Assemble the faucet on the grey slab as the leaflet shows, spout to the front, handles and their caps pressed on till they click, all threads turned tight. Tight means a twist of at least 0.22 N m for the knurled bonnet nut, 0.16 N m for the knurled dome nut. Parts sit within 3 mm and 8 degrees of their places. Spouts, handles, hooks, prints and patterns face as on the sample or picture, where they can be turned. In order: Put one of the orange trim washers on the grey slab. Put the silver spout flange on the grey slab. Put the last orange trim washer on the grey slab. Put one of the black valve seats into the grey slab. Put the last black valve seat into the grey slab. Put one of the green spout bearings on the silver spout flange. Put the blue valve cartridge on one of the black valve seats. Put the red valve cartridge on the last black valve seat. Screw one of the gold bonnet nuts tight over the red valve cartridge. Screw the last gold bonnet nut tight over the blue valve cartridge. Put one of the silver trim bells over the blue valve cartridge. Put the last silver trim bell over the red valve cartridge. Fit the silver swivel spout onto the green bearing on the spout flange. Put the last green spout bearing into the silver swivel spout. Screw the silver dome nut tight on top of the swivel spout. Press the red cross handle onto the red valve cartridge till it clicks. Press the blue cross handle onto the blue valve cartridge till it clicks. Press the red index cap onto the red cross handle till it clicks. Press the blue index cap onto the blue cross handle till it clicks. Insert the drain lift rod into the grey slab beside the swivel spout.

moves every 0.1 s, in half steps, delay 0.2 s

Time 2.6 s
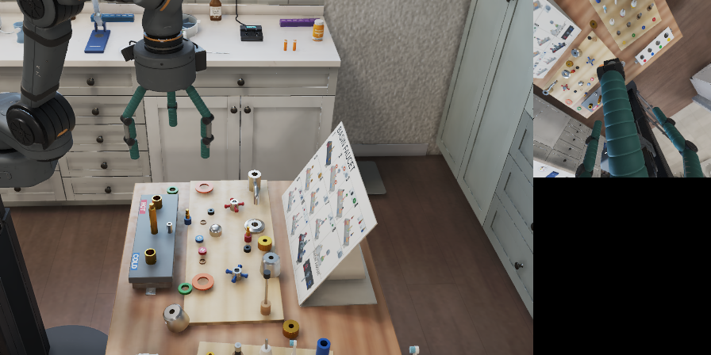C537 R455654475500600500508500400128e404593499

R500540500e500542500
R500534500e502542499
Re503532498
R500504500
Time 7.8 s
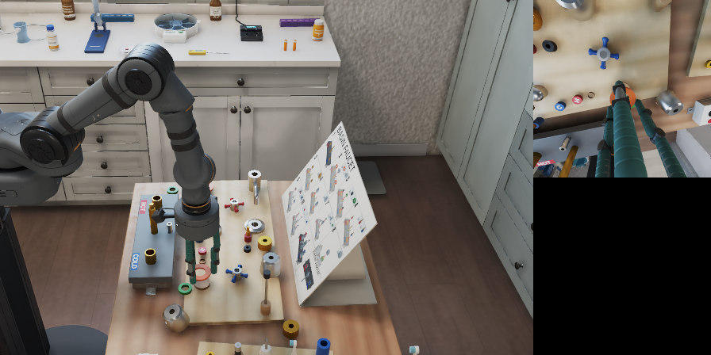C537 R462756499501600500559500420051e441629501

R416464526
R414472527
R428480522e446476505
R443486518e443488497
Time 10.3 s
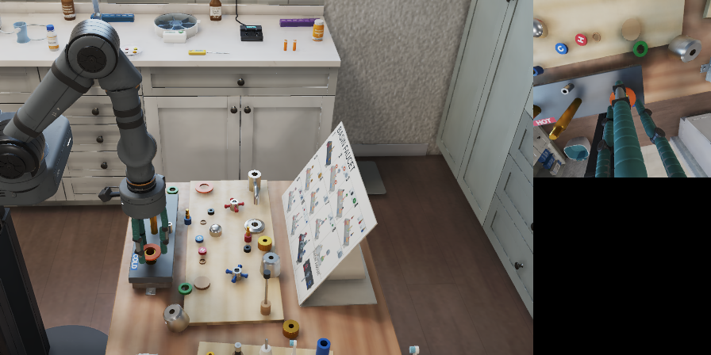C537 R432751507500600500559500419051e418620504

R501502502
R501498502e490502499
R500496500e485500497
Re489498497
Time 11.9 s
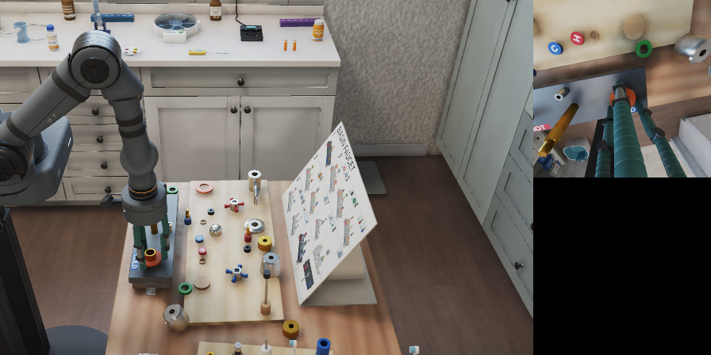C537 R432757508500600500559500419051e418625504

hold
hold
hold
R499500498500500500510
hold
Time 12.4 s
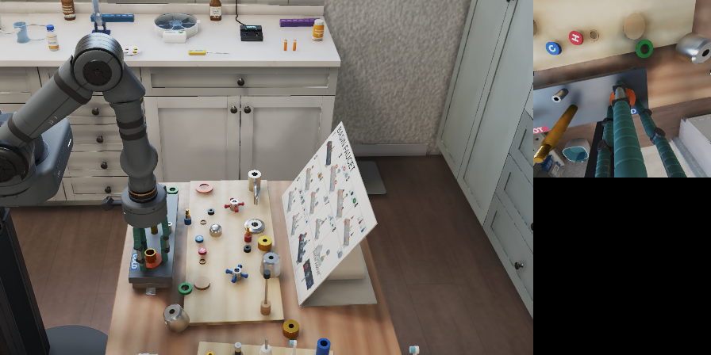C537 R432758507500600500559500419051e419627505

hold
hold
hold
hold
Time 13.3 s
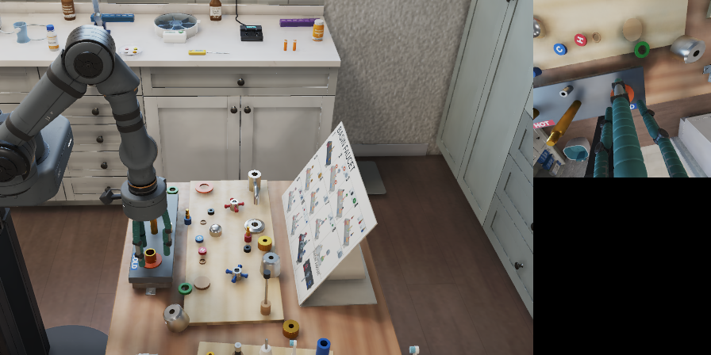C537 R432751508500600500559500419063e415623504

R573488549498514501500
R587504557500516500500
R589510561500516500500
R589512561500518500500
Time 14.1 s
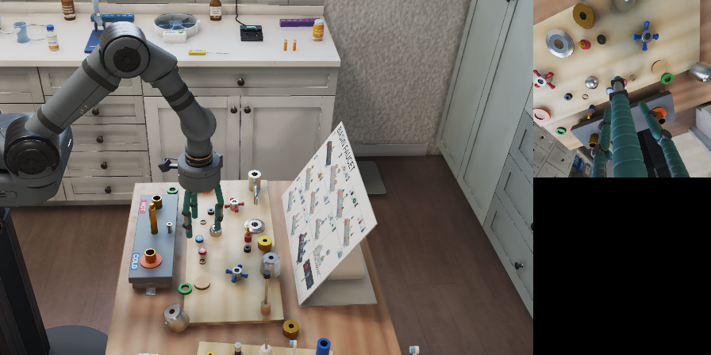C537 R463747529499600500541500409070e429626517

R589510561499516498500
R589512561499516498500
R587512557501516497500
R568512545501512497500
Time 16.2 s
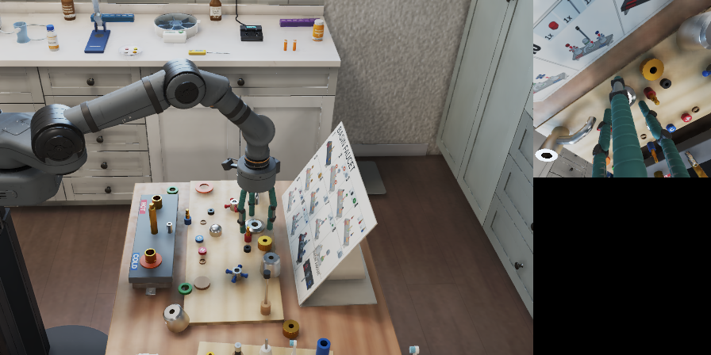C537 R495766552500600500522500402070e453654537

R500500500500504500500
R500500500500502500500
hold
hold
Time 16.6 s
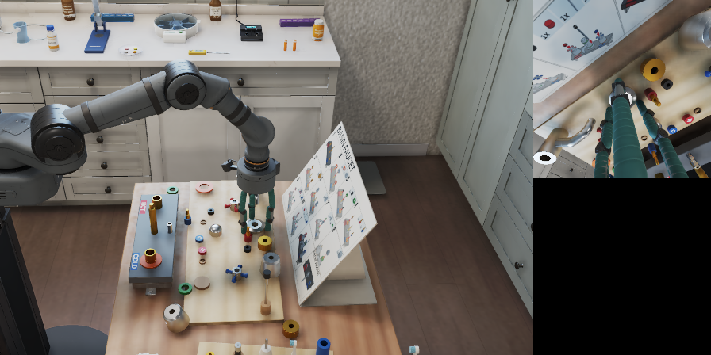C537 R495767552500600500521500402056e453655537

R499480498
R496456497500500500492
R484430495
R467420491500502500500
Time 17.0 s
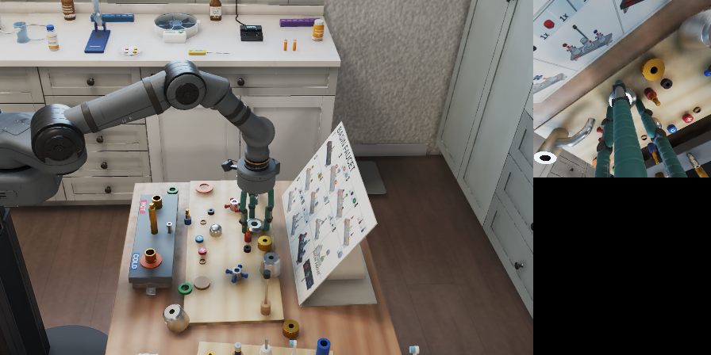C537 R495765552500600500521500402054e453654537

R446424482500508500500
R427438476499514503500
R416450473499516503500
R411458472499516503500
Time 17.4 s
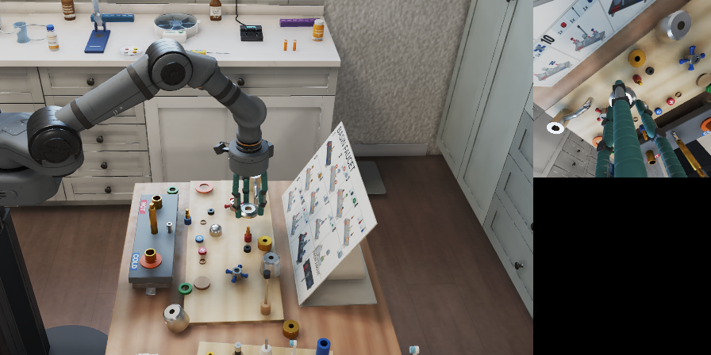C537 R489750550501600500519500402054e445639533

R408462471499516503500
R408462471502516503500
R408462471502514503500
R408464471499516503500e427458467
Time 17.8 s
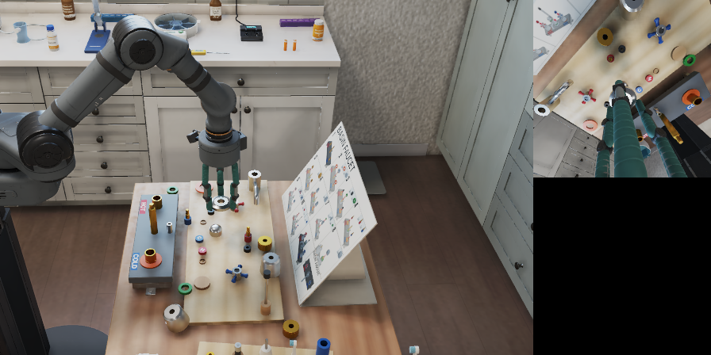C537 R470740544501600500507500400054e431625527

R412464473499516503500
R417466475499514503500
R435478481499510503500
R456490488499506503500
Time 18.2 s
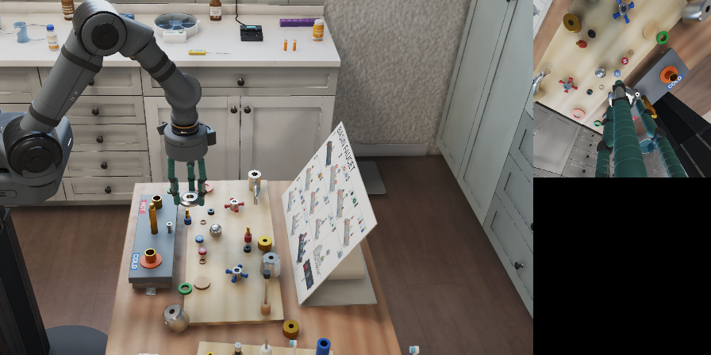C537 R451732538501600500496500400054e415615520

R478500494499504503500
R494504497
hold
R500502500
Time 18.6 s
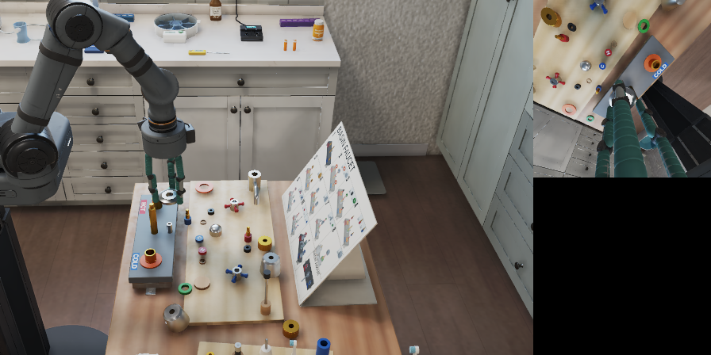C537 R441729535501600500491500400054e407611517

hold
hold
hold
hold
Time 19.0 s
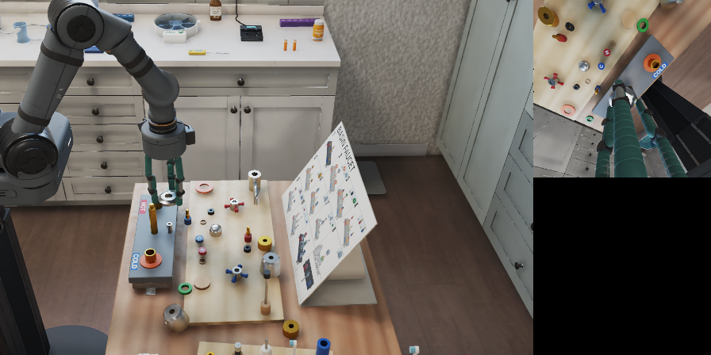C537 R441730534500600500490500400054e407611517

hold
R479500500
R458502498
R448504497
R450510496501500502500
R470522499
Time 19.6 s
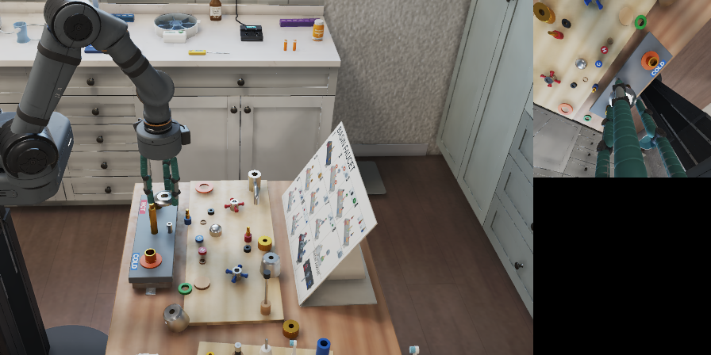C537 R437730534500600499490499400054e404610516

R488536500
R499538498
R500536500
R500546500
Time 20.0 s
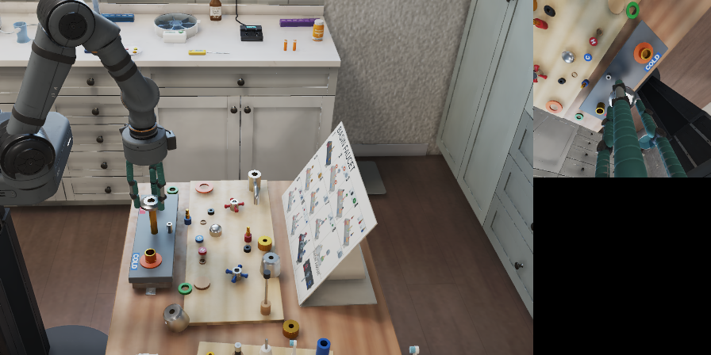C537 R430735534500600500491500400054e404611517

R500562500
R500570500
R500568500
R500552500
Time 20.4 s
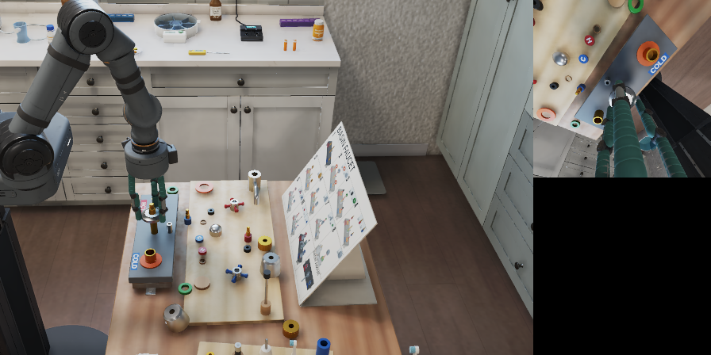C537 R430745534499600500490500400054e412617522

R500534500
R497516499
hold
hold
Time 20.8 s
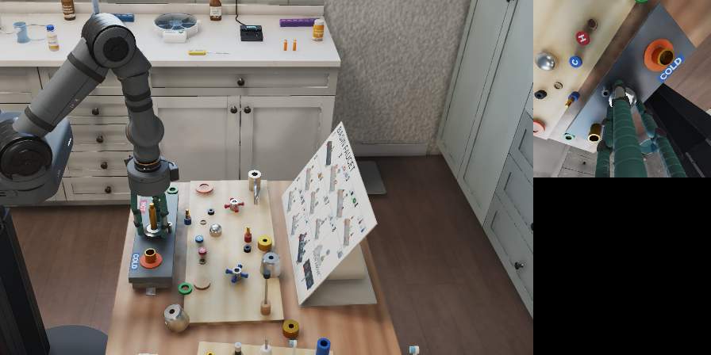C537 R430757534499600500490500400054e419626526

R500500500
R500500500500500500510
hold
hold
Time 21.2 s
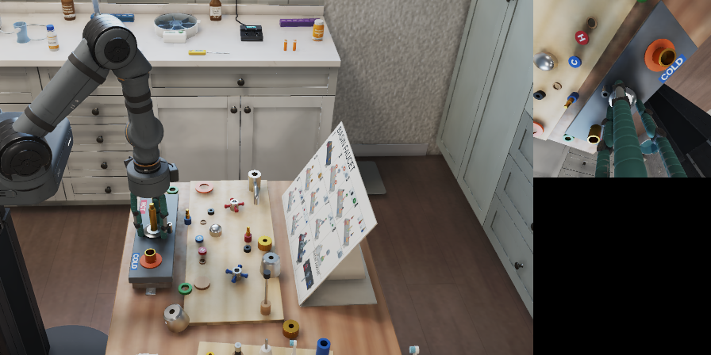C537 R430757534500600500490500400053e419626527

hold
hold
hold
R500474500e472484486
R500446500
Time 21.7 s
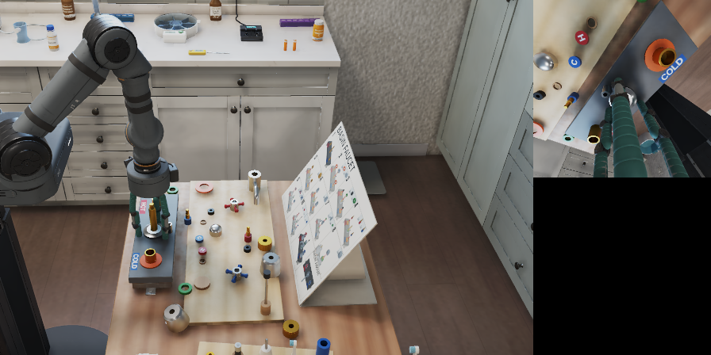C537 R430757534500600500490500400064e419626527

R500416500
R500400500
R503394505
R505400509500500500504
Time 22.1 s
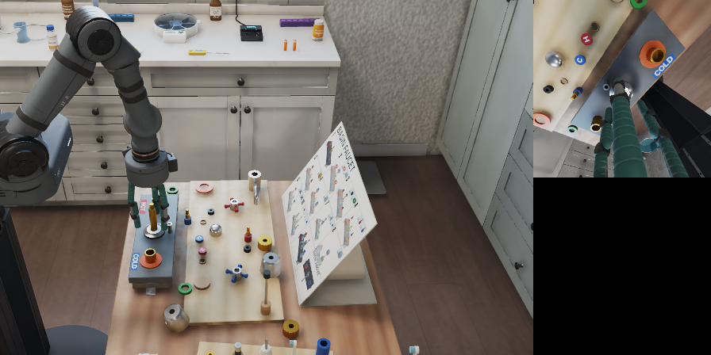C537 R430747534500600500490500400064e411619522

R512428525
R523462545
R533502568
R542530584
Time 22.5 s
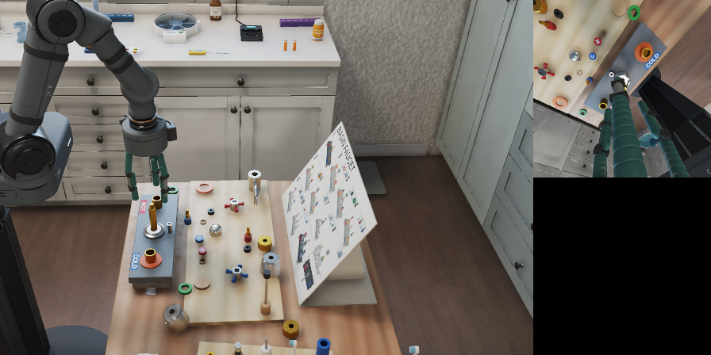C537 R431727536501600501491501400068e399608515

R544546592
R544550592500500500500
R544550592
R544552592e551556575
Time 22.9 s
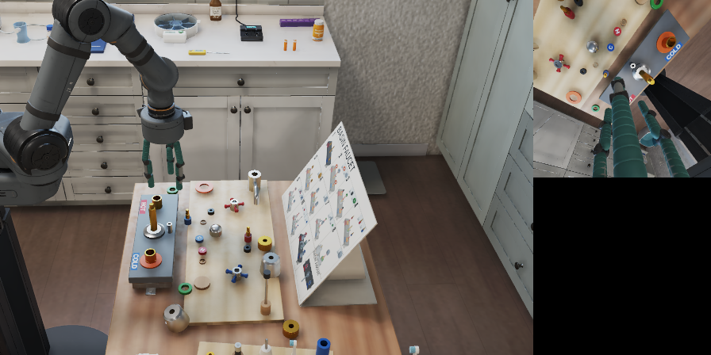C537 R439731553500600500490500400068e409613528

R546552591
R546552591
R544550592
R542550589
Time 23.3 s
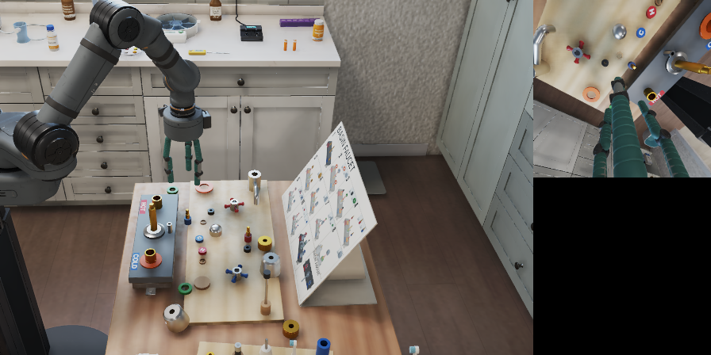C537 R448742572499600499490499400068e421624545

R532552567
R522552543
R513536520
R506518506
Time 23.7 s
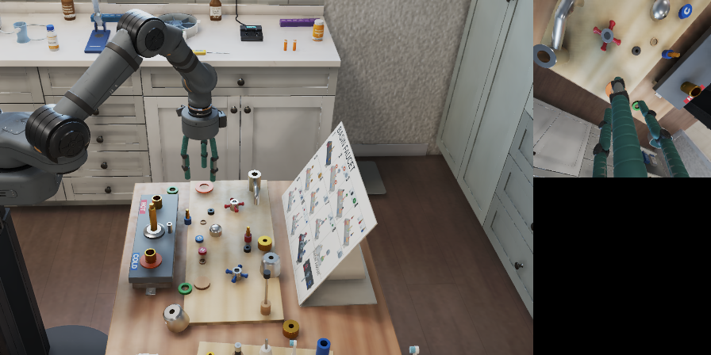C537 R456753590499600499490499400068e430636560

hold
hold
hold
hold
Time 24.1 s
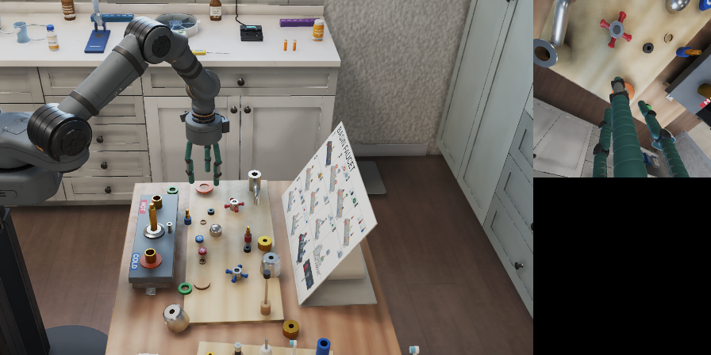C537 R458758592500600500490500400068e432641563

hold
R496516497
R495532496
R495536496
R499528498
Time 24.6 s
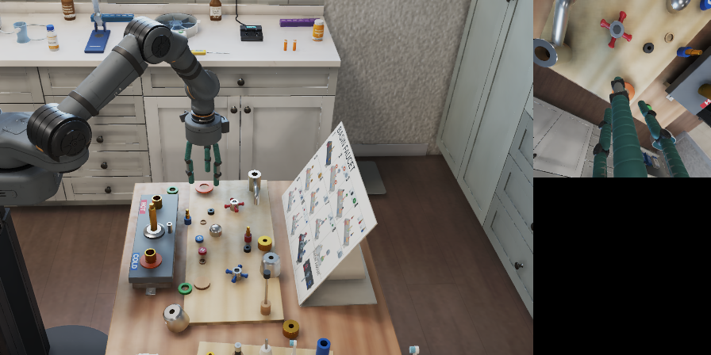C537 R458759592500600500490500400068e432641563

R500516500
R500506500500498500479
R501500502500500500500
R500498500500504500500
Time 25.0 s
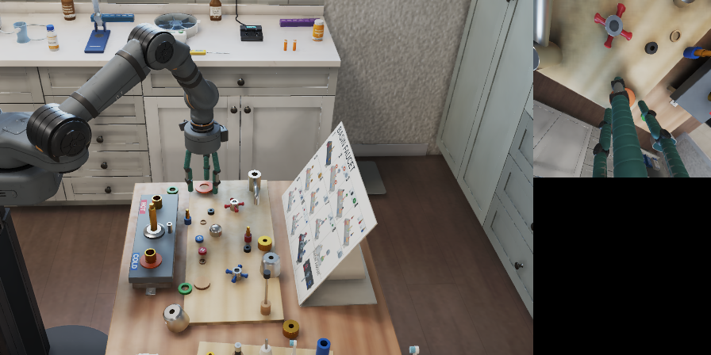C537 R457765592500600500490500400068e433645564

R500498500500502500500
R500500500
hold
hold
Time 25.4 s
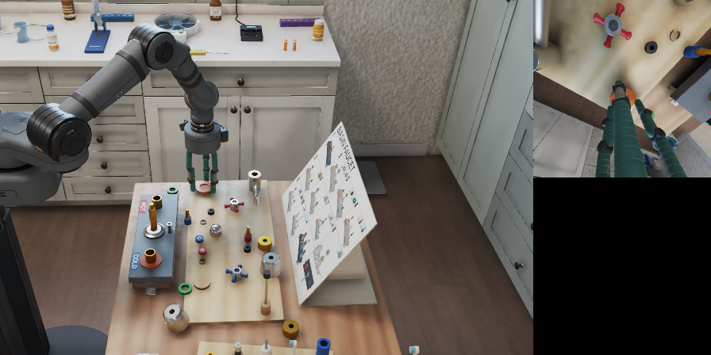C537 R457765592500600500490500401052e433645564

hold
R496478497
R493456492
R477440476
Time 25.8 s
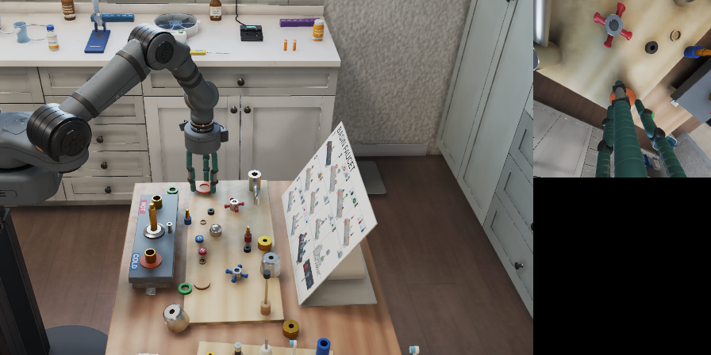C537 R457765592500600500490500401051e433645564

R461436458
R446448441
R436462430
R431472426
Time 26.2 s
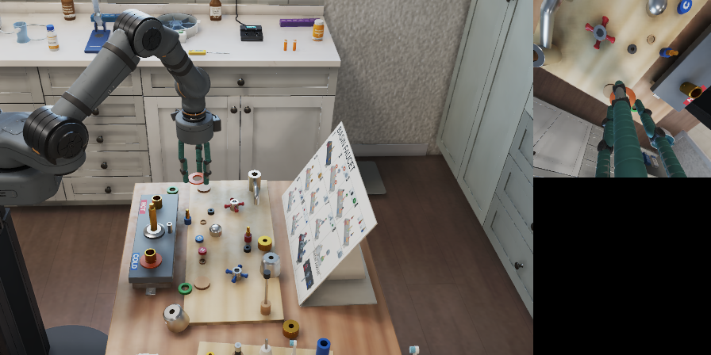C537 R451752586501600500490500401051e428635558

R430476424
R432480428
R439484435
R455500452e472490470
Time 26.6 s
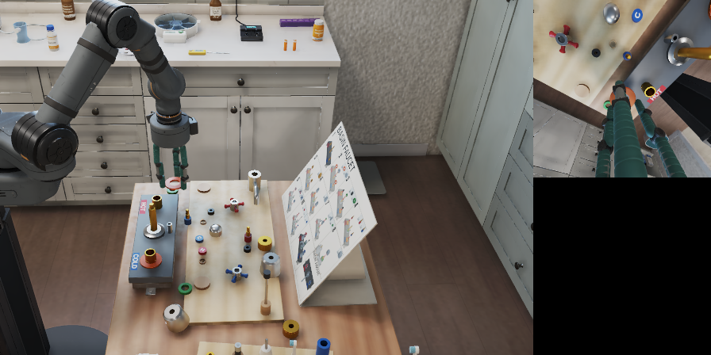C537 R437746570501600500490500400051e417624546

R474516469
R488520486
R496514497
hold
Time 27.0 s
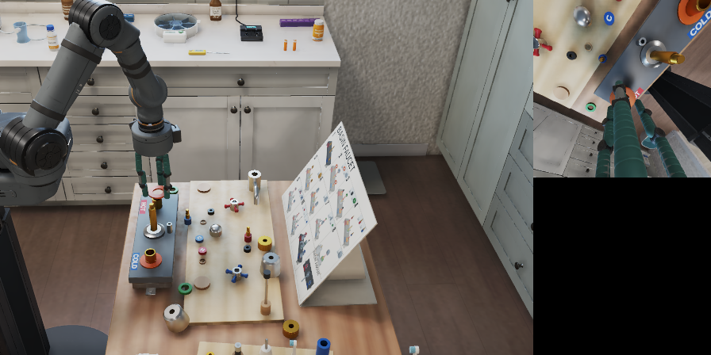C537 R429747560500600500490500401051e411621539

hold
hold
hold
hold
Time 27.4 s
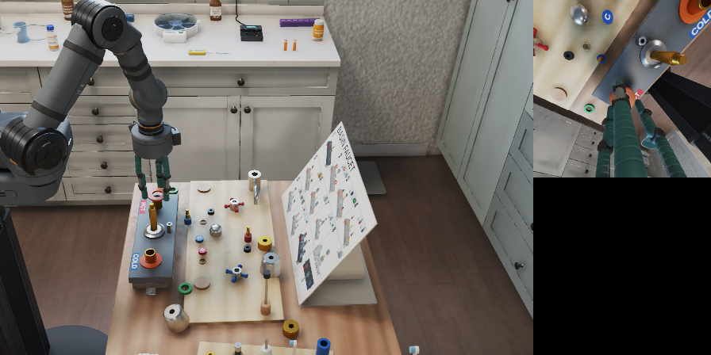C537 R428748560500600500490500401051e411622540

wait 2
R498506497
R495514496
R496516497
R499514498
R500508500
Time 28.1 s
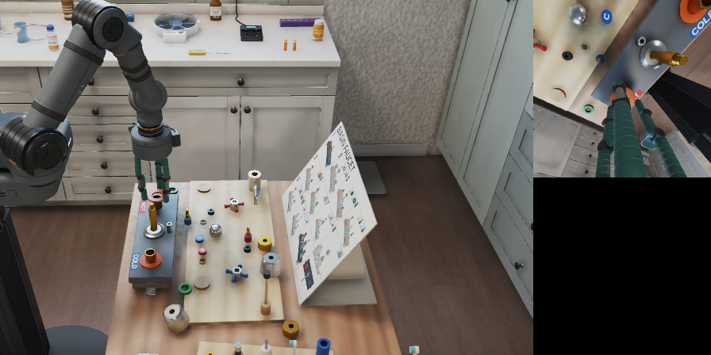C537 R428749560500600500490500401051e412623541

hold
hold
R500514500
R500530500
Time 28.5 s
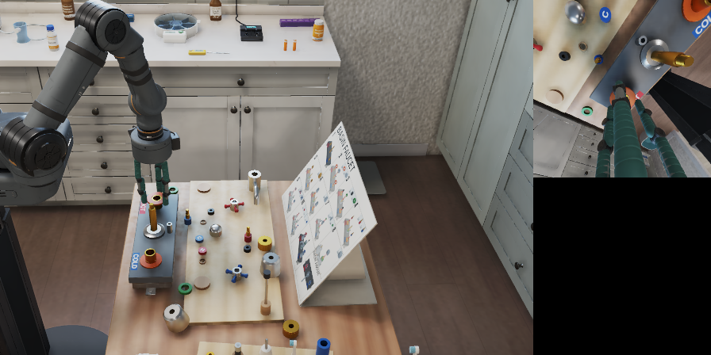C537 R428751560500600500490500401051e412624541

R500532500
R500526500
R500514500
hold
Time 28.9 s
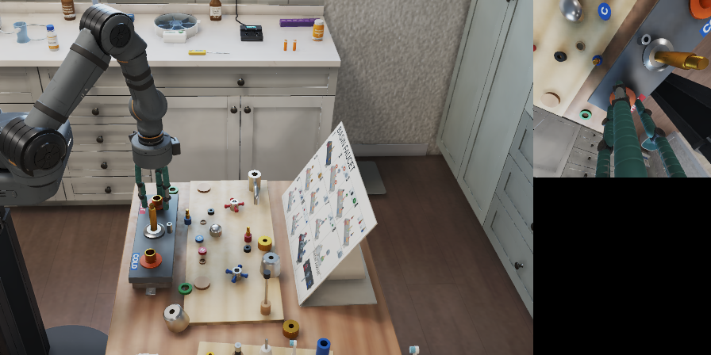C537 R428756560500600500490500401051e414627544

hold
hold
R500500500
R500500500500498500510
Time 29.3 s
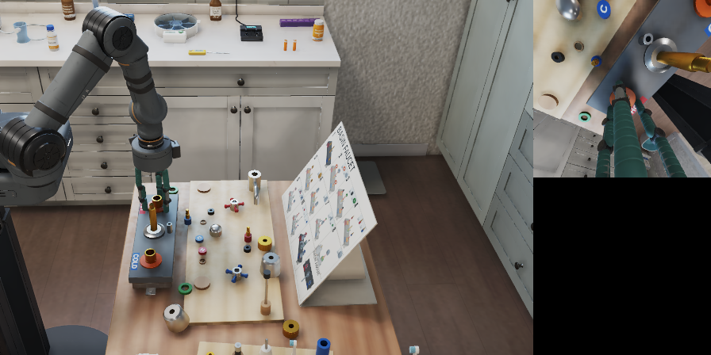C537 R428758560500600500490500401051e415629544

hold
hold
hold
hold
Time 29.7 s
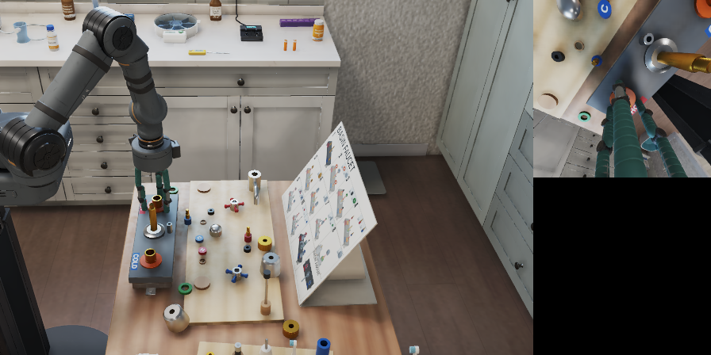C537 R428758560500600500491500400058e415629544

hold
R500476500
R504452500500500500472
R517444502
R537450505
